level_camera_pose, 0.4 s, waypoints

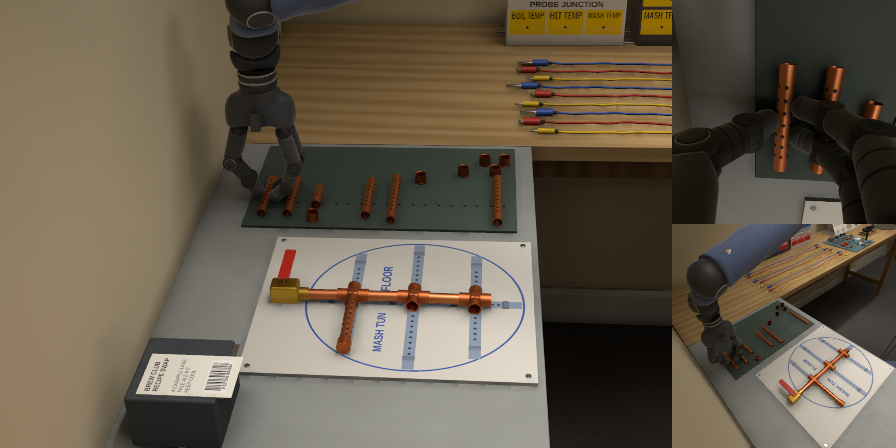R -155 883 1586, 0 100 0, 99 0 -11, 9, tips 0 -16 177, 15 16 178, -15 15 178. Base. Camera 913, -3 52 85, 100 5 0
R461721646500600500599500489009t500500500i500500500m500500500 B500500500

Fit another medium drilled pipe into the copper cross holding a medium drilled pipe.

R461721644500600500599500489006t500501500i500499499m500499500
